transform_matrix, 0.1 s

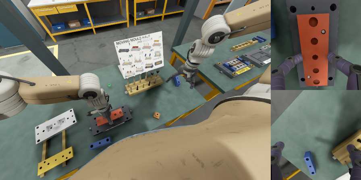R 288 -426 171, 0 0 -100, 69 72 0, 126, tips 0 -74 146, 0 74 147. L 312 38 61, 0 1 -100, 100 0 0, 46, tips 0 30 146, 0 -32 146. Base. Head -24 56. Camera 82 -32 625, 51 -23 -83, -41 -91 0
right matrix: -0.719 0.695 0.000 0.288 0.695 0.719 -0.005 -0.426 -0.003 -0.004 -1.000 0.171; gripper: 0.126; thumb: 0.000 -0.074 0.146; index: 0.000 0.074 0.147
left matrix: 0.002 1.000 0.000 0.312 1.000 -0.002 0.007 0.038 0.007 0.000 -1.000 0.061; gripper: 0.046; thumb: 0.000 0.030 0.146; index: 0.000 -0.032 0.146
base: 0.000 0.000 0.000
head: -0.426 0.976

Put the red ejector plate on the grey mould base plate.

right matrix: -0.719 0.695 0.000 0.287 0.695 0.719 -0.005 -0.426 -0.003 -0.003 -1.000 0.171
left matrix: 0.003 1.000 0.001 0.312 1.000 -0.003 0.006 0.037 0.006 0.001 -1.000 0.046; gripper: 0.031; thumb: 0.000 -0.005 0.131; index: 0.000 0.018 0.121
